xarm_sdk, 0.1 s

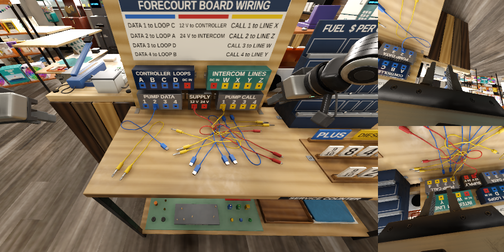R 446 -330 239, 64 0 -77, 0 100 0, 28. L 445 330 240, 64 0 -76, -1 100 0, 27. Base. Head -8 43. Camera 123 -12 470, 73 -10 -68, -13 -99 0
right.set_servo_cartesian([446.1, -329.8, 238.7, 179.7, 40.0, 179.9])
right.set_gripper_position(217)
left.set_servo_cartesian([445.4, 329.5, 240.0, -179.9, 40.1, -179.6])
left.set_gripper_position(207)
base.move(0.0, 0.0, 0.0)
head.move(-7.7, 43.0)

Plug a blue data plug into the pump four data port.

right.set_servo_cartesian([445.9, -328.6, 239.0, 179.8, 40.0, 179.9])
left.set_servo_cartesian([444.5, 330.7, 240.0, -179.9, 40.2, -179.6])
base.move(0.0, 0.0, 5.2)
head.move(-7.7, 42.8)
